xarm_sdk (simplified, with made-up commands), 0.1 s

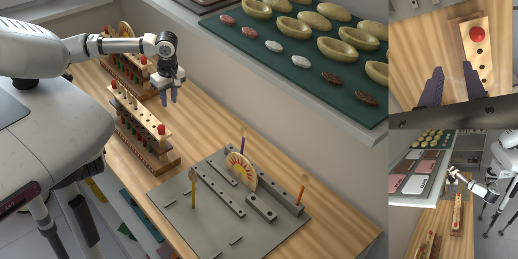R 625 35 290, 0 1 -100, -97 23 1, 29. Base. Camera -81 -675 1101, 55 47 -69, 65 -76 0
arm.set_servo_cartesian([624.7, 35.2, 290.3, 179.7, 0.3, -103.0])
arm.set_gripper_position(228)
base.move(0.0, 0.0, 0.0)

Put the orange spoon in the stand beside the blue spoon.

arm.set_servo_cartesian([634.3, -25.9, 286.3, 179.8, 0.1, -103.0])
base.move(-0.2, 0.0, 0.0)
